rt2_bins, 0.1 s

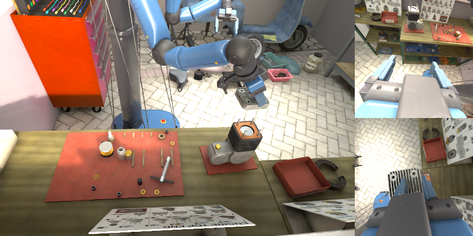R 664 -303 339, 48 34 -81, 58 -81 0, 41. L 408 189 316, 33 -77 -54, -92 -39 0, 94. Base. Camera 612 -946 803, -24 65 -72, 90 43 8

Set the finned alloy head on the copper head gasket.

0 128 128 125 128 128 128 171 128 128 124 128 128 128 0 128 128 128
